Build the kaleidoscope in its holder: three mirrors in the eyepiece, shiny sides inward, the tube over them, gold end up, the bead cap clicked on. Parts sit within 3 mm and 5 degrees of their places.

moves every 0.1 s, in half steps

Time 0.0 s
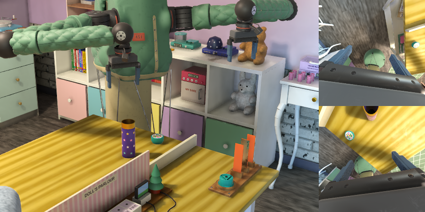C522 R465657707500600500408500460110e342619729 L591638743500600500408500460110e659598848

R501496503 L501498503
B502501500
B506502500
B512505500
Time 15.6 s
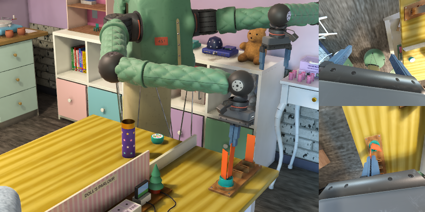C522 R566678611494599492418500558001e457626677 L620638714500600500408500460110e688597820

R498506503
R500506507
R502500508
R502502508
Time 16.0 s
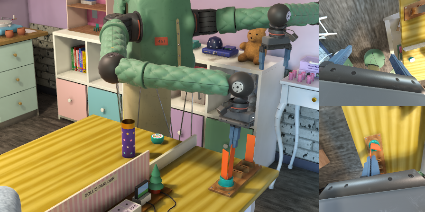C522 R566679612494599492418500558001e457627677 L619638714500600500408500460110e688597820

R500508504
R497508501
hold
hold
hold
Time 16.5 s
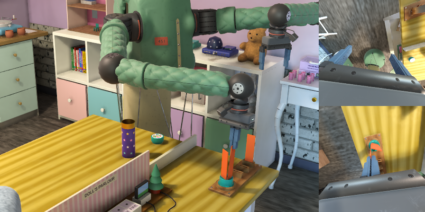C522 R566680612494599492418500557001e457627677 L620638714500600500408500460110e688597820

R492498495509500494500
R487500487514500490500
R485506486514500490500
R491512492
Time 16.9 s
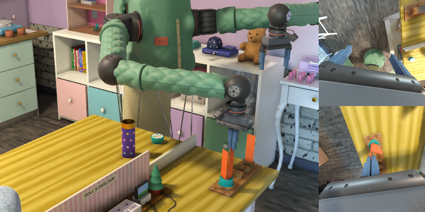C522 R565681610499600498418500557001e457629677 L620638714500600500408500460110e688597820

R495516497502500497500
R497518501
R497516501
R497512501500500500500
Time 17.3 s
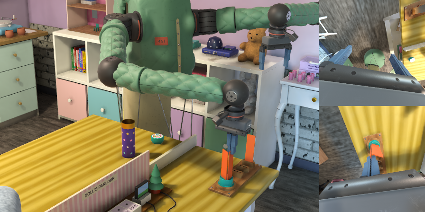C522 R565684609500600500418500557001e456631677 L620638715500600500408500460110e688597820

R497506501
hold
hold
R497504501500500500510
R497504501500500500508
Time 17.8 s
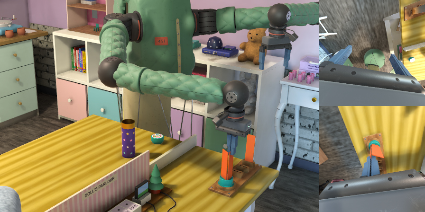C522 R565685609500600500418500557001e457631677 L620638715500600500408500460110e688597820

hold
hold
R496484502
R498462503
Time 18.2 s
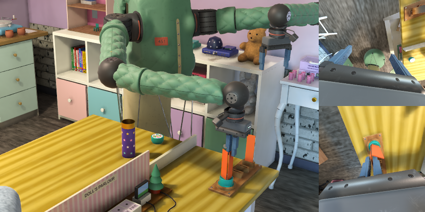C522 R564684609500600500418500557008e456631677 L620638714500600500408500460110e688597820

R505450515498486499515
R518456538500460500500
R533472559500434500500
R542490572500418500500
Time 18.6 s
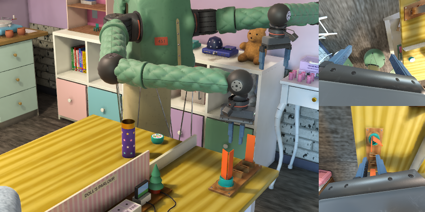C522 R570677617500600499404500528023e457627677 L620638715500600500408500460110e688597820

R542504575500416500500
R543506577502414501500
R542506579502412501500
R544504580500412500500
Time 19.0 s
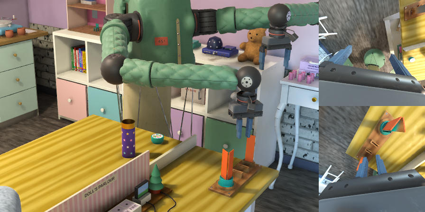C522 R579679633500600500406500467023e459628677 L620638714500600500408500460110e688597820

R541506576501414498500
R538504570501420498500
R533504559500432500500
R524502544500452500500
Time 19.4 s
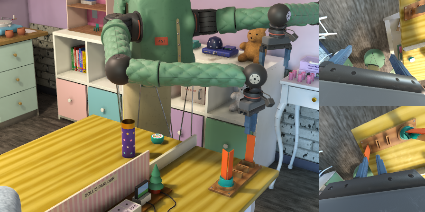C522 R587680646500600499435500424023e463628677 L620638714500600500408500460110e688597820

R513500528500470500500
hold
R500496504500496500500
R497496501
hold
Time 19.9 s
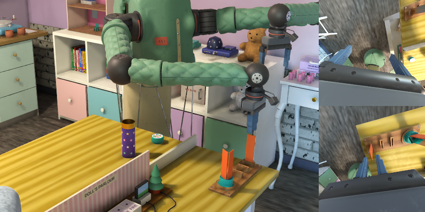C522 R589681648500600500443500418023e465628678 L620638714500600500408500460110e687597820

R497506501
R497520501
R496530502
R496530502
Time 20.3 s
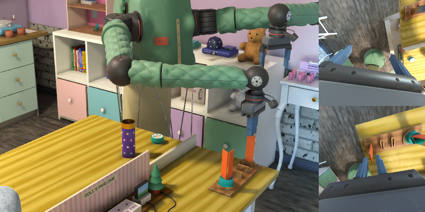C522 R589684648500600500443500418023e465630678 L620638715500600500408500460110e687597820

R497520501
R497508501
hold
R499496502500500500476
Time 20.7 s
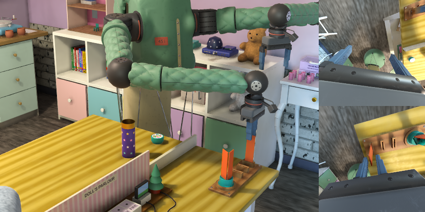C522 R588688648500600500443500418023e465632678 L620638714500600500408500460110e688597820

R499496502
hold
hold
hold
hold
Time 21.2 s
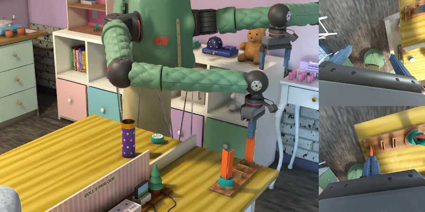C522 R589688649500600500443500418001e465632678 L620638714500600500408500460110e687597820

R497472501
R496448500500506500500
R488434490498530499500
R479444482497558501500
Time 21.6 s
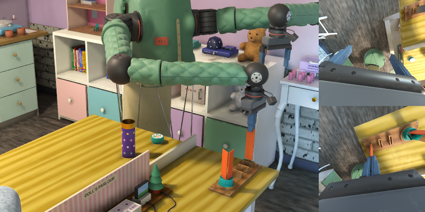C522 R587679647500600499432499426001e464628677 L620638715500600500408500460110e687597820

R472464470497578501500
R469482466497590501500e502512501
R468498465496594502500e502514501
R468500465494598501500e502512501
